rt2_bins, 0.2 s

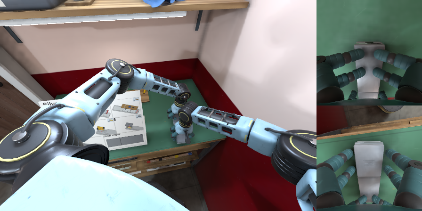R 422 81 26, 0 0 -100, -57 82 0, 57, tips 18 -37 131, 19 37 131, -19 37 131, -19 -37 131. L 527 153 13, 0 -1 -100, 58 -81 0, 13, tips 19 14 109, 19 -15 109, -19 -14 109, -19 14 109. Base. Head 31 50. Camera 118 41 627, 54 33 -77, 52 -85 0

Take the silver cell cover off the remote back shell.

0 128 128 128 128 128 128 159 128 137 129 128 118 129 128 118 128 128 137 129 128 128 128 128 128 128 225 128 128 128 128 128 128 128 128 128 128 129 130 128 128 128 128 128
